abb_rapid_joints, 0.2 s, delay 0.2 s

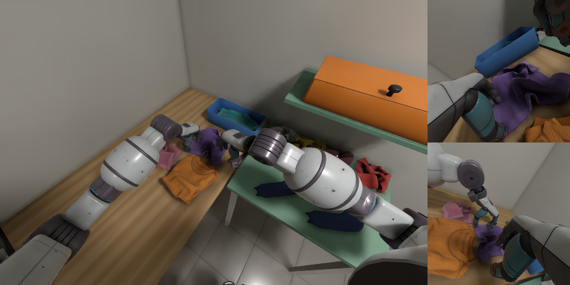R joints 33 46 -38 133 23 -70 42, 546 -111 122, 12 12 -99, 94 30 15, 44, tips 21 26 153, 30 90 155, 6 90 154. L joints 46 27 -44 99 34 -64 9, 698 33 22, 3 -1 -100, -81 58 -3, 51, tips 21 -22 153, 30 -94 154, 6 -93 154. Torso joints 525. Base. Head -7 51. Camera 155 -9 695, 62 -8 -78, -12 -99 0
T_ROB_R: MoveAbsJ [32.9,45.7,-38.4,132.5,22.8,-69.8,42.0], vmax, fine, tool0;
T_ROB_R: g_MoveTo 44.1;
T_ROB_R: Set_thumb [21.0,25.9,153.4];
T_ROB_R: Set_index [29.8,90.4,154.6];
T_ROB_R: Set_middle [5.9,90.3,154.2];
T_ROB_L: MoveAbsJ [46.3,27.0,-43.6,99.2,33.9,-64.3,8.9], vmax, fine, tool0;
T_ROB_L: g_MoveTo 51.4;
T_ROB_L: Set_thumb [21.3,-21.5,152.6];
T_ROB_L: Set_index [30.0,-93.5,154.2];
T_ROB_L: Set_middle [5.7,-93.2,154.2];
Set_torso [525.5];
Set_base [0.0,0.0,0.0];
Set_head [-7.0,51.2];

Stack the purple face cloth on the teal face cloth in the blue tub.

T_ROB_R: MoveAbsJ [33.0,45.7,-38.4,132.5,22.9,-69.8,41.9], vmax, fine, tool0;
T_ROB_R: Set_thumb [21.2,26.1,153.4];
T_ROB_R: Set_index [29.8,90.1,154.6];
T_ROB_R: Set_middle [5.9,90.2,154.2];
T_ROB_L: MoveAbsJ [46.3,26.9,-43.6,98.9,33.8,-64.0,8.8], vmax, fine, tool0;
T_ROB_L: g_MoveTo 49.0;
T_ROB_L: Set_thumb [21.2,-24.1,153.2];
T_ROB_L: Set_index [30.0,-92.6,154.2];
T_ROB_L: Set_middle [5.7,-92.3,154.2];
Set_base [-0.1,0.0,0.0];
